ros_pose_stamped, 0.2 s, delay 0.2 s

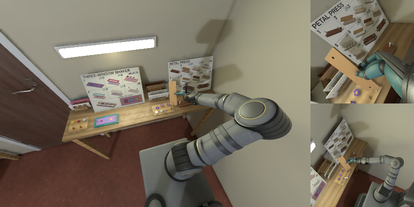R 488 -154 977, 66 59 -47, 37 -80 -47, 0, tips 13 32 105, 19 43 106, 3 45 105. Base. Camera 11 138 1543, 59 -16 -79, -26 -96 0
pose: {position: {x: 0.4877, y: -0.1541, z: 0.9774}, orientation: {x: -0.855, y: -0.069, z: -0.411, w: 0.310}}
gripper: {position: 0.0000}
thumb: {thumb_x: 0.0130, thumb_y: 0.0316, thumb_z: 0.1048}
index: {index_x: 0.0190, index_y: 0.0431, index_z: 0.1057}
middle: {middle_x: 0.0031, middle_y: 0.0450, middle_z: 0.1050}
base: {forward: 0.0000, left: 0.0000, turn_left: 0.000}

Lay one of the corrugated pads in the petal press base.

pose: {position: {x: 0.4726, y: -0.1909, z: 0.9641}, orientation: {x: -0.810, y: 0.086, z: -0.448, w: 0.369}}
thumb: {thumb_x: 0.0148, thumb_y: 0.0436, thumb_z: 0.1008}
index: {index_x: 0.0172, index_y: 0.0362, index_z: 0.1029}
middle: {middle_x: 0.0034, middle_y: 0.0420, middle_z: 0.1035}
base: {forward: 0.0000, left: -0.0001, turn_left: 0.000}
